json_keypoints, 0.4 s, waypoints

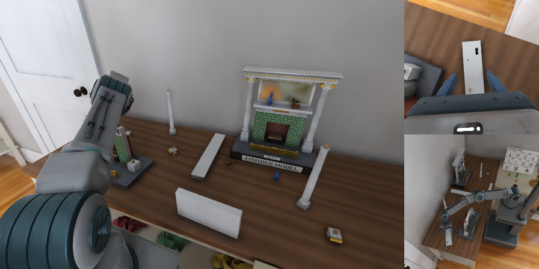R 594 506 60, -18 35 -92, 90 44 -1, 71. Base. Camera -16 -258 525, 79 33 -52, 37 -93 -2
{"arm": {"points": [615.2, 463.6, 170.5, 552.6, 486.1, 60.8, 634.5, 525.8, 60.0]}, "base": [0.0, 0.0, 0.000]}

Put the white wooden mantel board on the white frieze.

{"arm": {"points": [618.5, 462.6, 126.2, 556.4, 487.9, 16.8, 638.8, 526.4, 16.7]}}
